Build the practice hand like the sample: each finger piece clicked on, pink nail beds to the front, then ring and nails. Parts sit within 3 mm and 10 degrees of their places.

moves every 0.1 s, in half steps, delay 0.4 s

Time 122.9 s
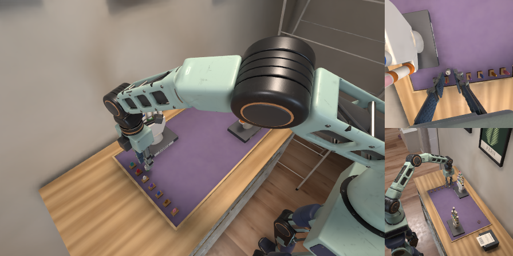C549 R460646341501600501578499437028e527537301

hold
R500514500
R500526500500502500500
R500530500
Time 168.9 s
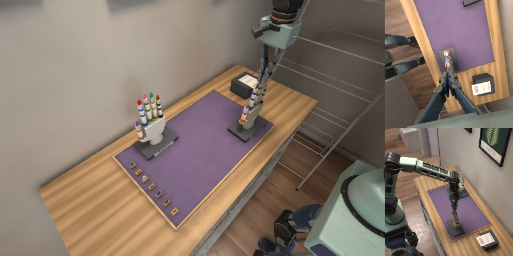C549 R563594393501600500434500575003e595490318

R497480499
R495464496
R484456482
R468460468
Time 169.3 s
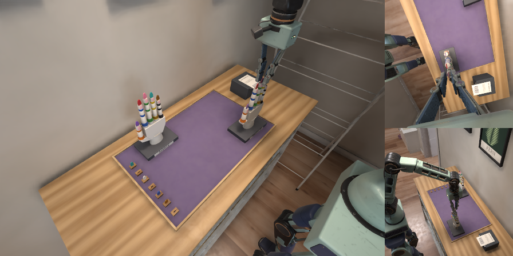C549 R563594393501600500434500575015e595490318

R452490452500498500500
R441526440
R435544434
R435546434
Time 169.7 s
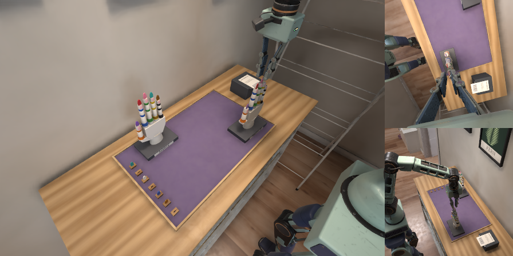C549 R562587391501600500434500575015e596489315

R435548434500498500500
R435548434
R435546434
R435546434498498501500
